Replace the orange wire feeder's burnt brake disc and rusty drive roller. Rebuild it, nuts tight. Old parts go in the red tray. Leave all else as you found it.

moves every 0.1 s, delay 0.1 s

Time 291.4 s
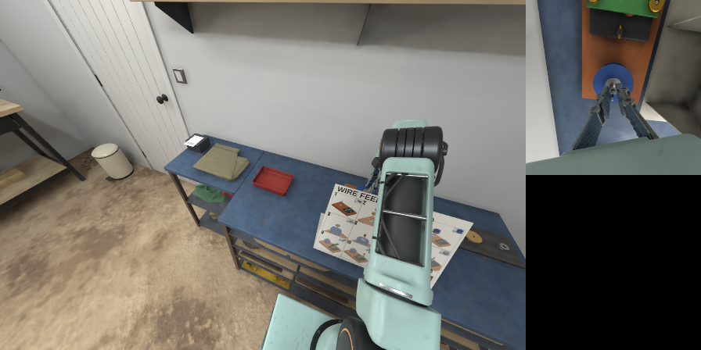C545 R623655383500600500498500400015e570554320

R500500500500498500500
R500500500500488500500
R500500500500475500500
R500500500500460500500
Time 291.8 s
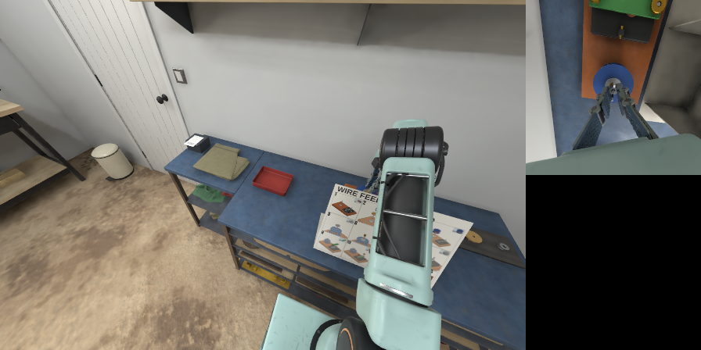C545 R623655383500600500505500400015e570554319

R500500500500449500500e507498496
R500500500500446500500
R500500501500445500500
R500500501500444500500
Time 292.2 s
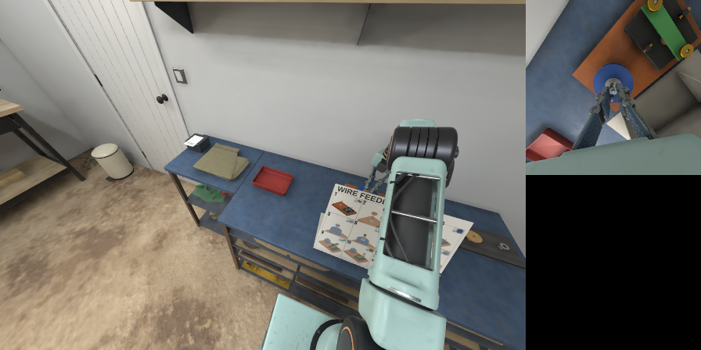C545 R623654383500600500576500435015e575552317

R500499501500446500500
R500499501500445500500
R500499501500445500500
R500499501500444499500
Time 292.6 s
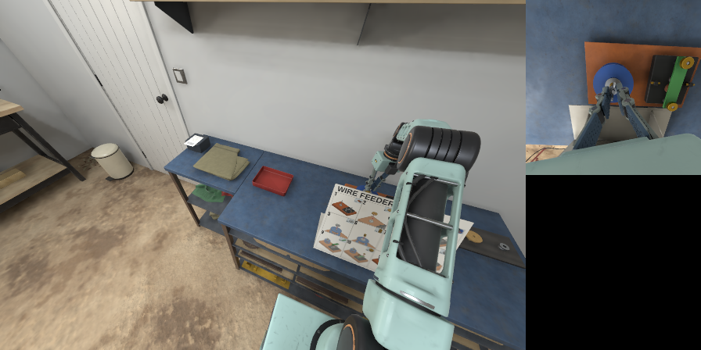C545 R623654383500600500600500501015e578552315

R500499501500444499500
R499499501500446500500
R499499501500445500500
R499499500500446500500
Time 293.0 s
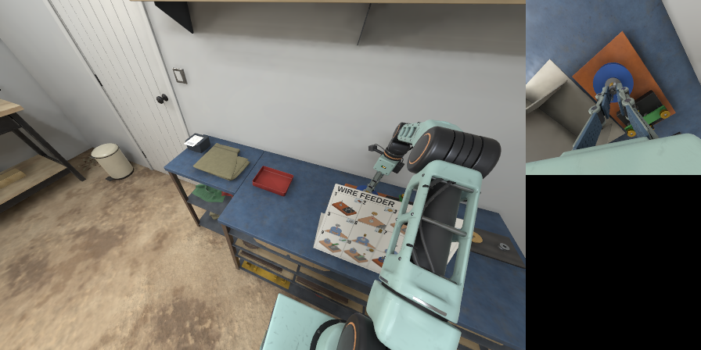C545 R623654383500600500565500576015e583552312

R499499500500446500500
R499499500500445500500
R499499500500445500500
R500499500500445500500
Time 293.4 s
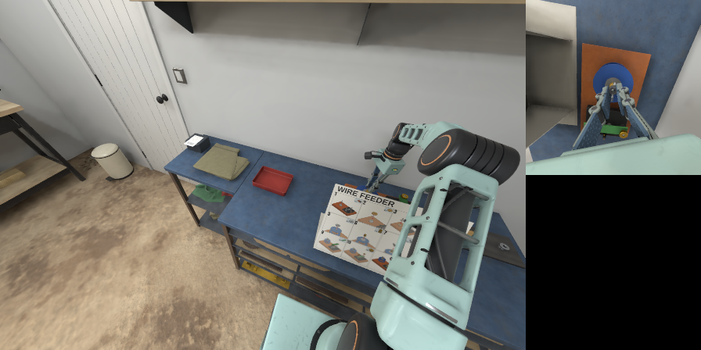C545 R623654383500600500488500599015e587552309

R500499500500446500500
R500499499500457500500
R500499499500469500500
R500499499500483500500
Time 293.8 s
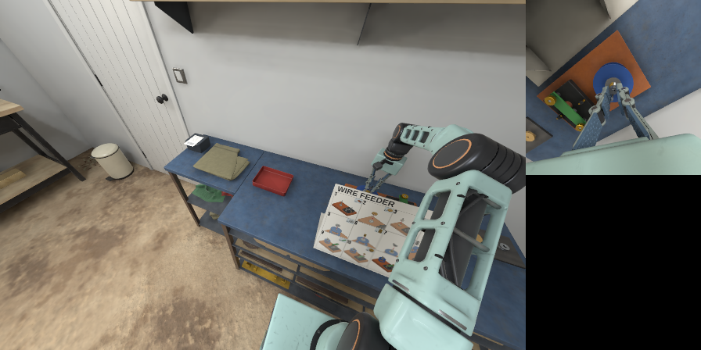C545 R623654383500600500423500564015e591553306

R500499499500494500500
hold
hold
R500499499500500500535
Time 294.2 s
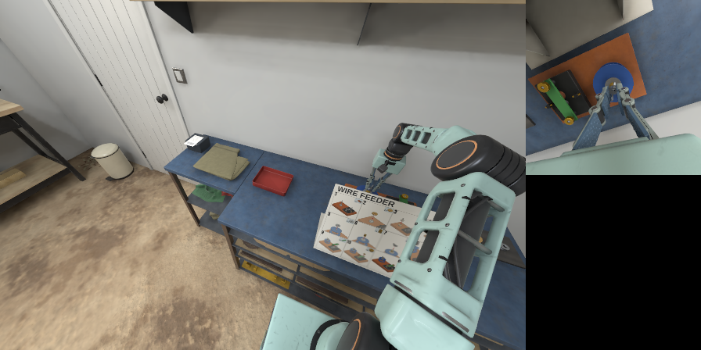C545 R623654383500600500414500550015e592553306

hold
hold
hold
hold
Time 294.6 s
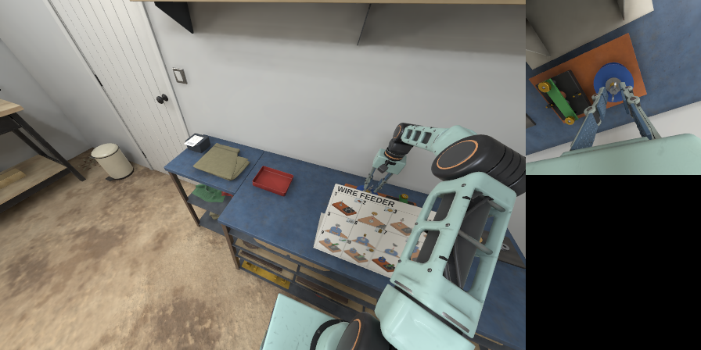C545 R623654383500600500414500550042e592553306

hold
R500501500500503500500
R500501500500512500500e494498504
R499500500500524500500
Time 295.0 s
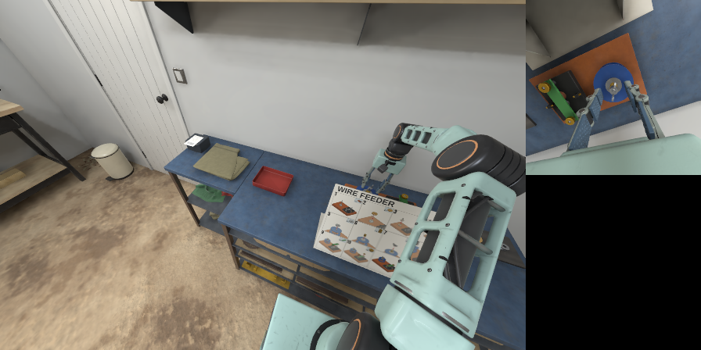C545 R623654383500600500416500554050e591553307

R499499501500538500500
R500500500500549500500
R501500500500554500500
R500500500500554501500
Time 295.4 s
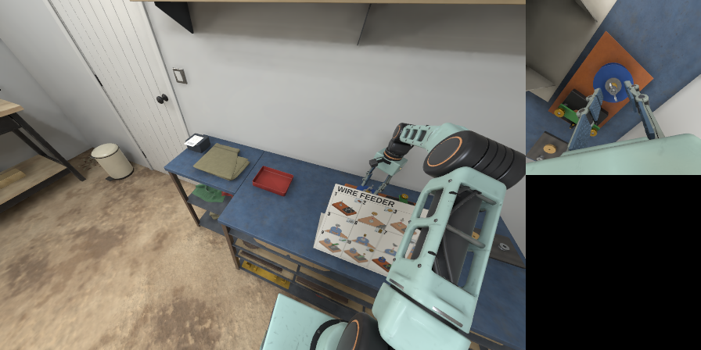C545 R623654383500600500463500593050e587552309

R500500500500555501500
R499500500500555500500
R500499501500555500500
R500500500500554500500
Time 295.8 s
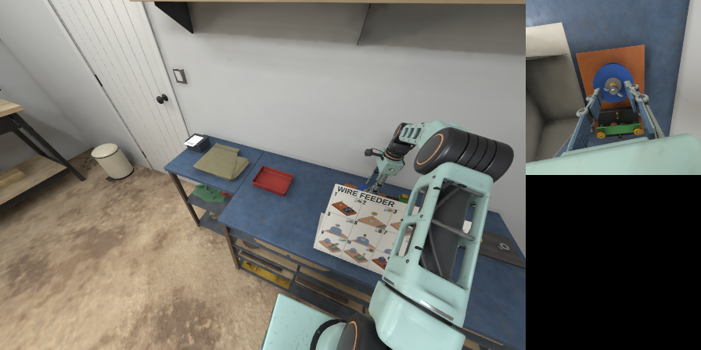C545 R623654383500600500535500594050e584551311

R500501500500555500500
R499500500500555500500
R499500500500555501500
R500500500500554501500
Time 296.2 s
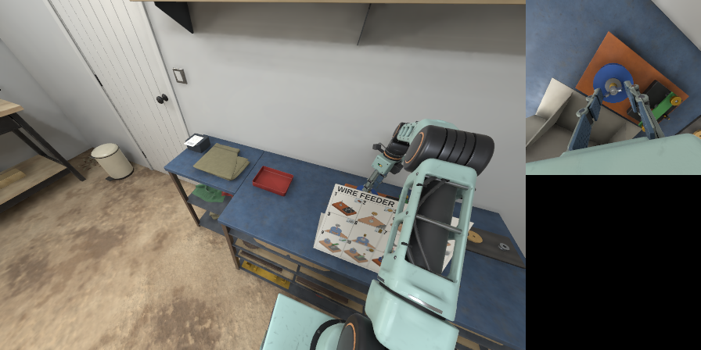C545 R623654383500600500593500536050e580551313

R501500500500554500500
R499500500500555500500
R499500500500554500500
R500500500500553501500
